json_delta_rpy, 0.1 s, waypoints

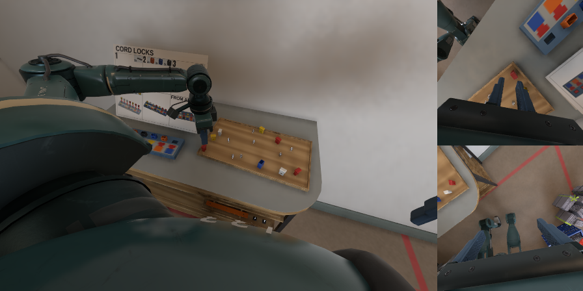R 343 -177 1031, 0 0 -100, 0 -100 0, 110. L 379 356 857, -1 -1 -100, 60 80 -1, 25. Base. Head 40 48. Camera 90 50 1281, 52 43 -74, 64 -77 0

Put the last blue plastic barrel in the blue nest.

{"right": {"position": {"x": 0.1, "y": 0.2, "z": 0.4}}, "left": {"position": {"x": 39.2, "y": -110.3, "z": 0.0}, "rotation": {"roll": 0.2, "pitch": 0.0, "yaw": 19.3}}, "base": {"forward": -0.2, "left": -0.1, "turn_left": 0.0}, "head": {"pan": -0.2, "tilt": -0.1}}
